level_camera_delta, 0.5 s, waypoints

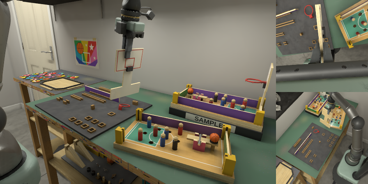R -44 77 647, -14 98 15, 64 20 -74, 6. Base. Camera 1221, 0 33 94, 100 -1 0

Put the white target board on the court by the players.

R552509382504450505494 B500500500
